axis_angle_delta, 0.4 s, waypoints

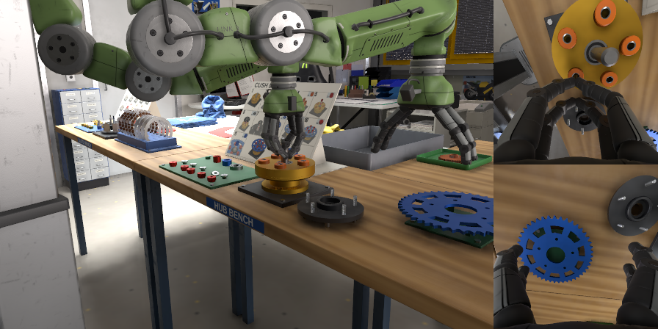R 506 -414 1002, 0 -1 -100, 0 100 -1, 126, tips 18 -85 140, 18 85 140, -18 85 140, -18 -85 140. L 465 -106 974, 0 0 -100, 92 -39 0, 0, tips 19 4 145, 18 -7 146, -18 -5 147, -18 5 147. Base. Camera -272 -695 1183, 70 67 -25, 69 -72 -3

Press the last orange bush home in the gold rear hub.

right position: 0.0 0.0 0.0; rotation: -0.99 -0.10 0.11 0.1; thumb: 0.0 0.0 0.0; index: 0.0 0.0 0.0; middle: 0.0 0.0 0.0; ring: 0.0 0.0 0.0
left position: 0.8 -0.4 0.2; rotation: 0.49 0.85 0.21 0.1; thumb: 0.0 0.0 0.0; index: 0.0 0.3 -0.1; middle: 0.0 0.5 -0.2; ring: 0.0 -0.5 -0.2
base: 0.0 0.0 0.0
